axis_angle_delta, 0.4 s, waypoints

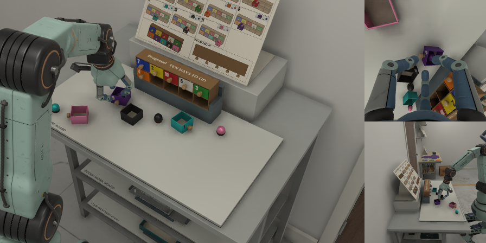R 416 175 876, 29 12 -95, 96 3 29, 33, tips 0 -25 147, 21 12 147, -21 12 147. Base. Camera -250 -589 1732, 57 43 -70, 63 -78 3

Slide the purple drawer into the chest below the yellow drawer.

position: -1.2 -0.4 -2.3; rotation: -0.19 -0.42 0.89 20.0; gripper: 3.3; thumb: 0.0 0.0 0.0; index: 0.1 0.0 0.0; middle: 0.0 0.0 0.0
base: 0.0 0.0 0.0
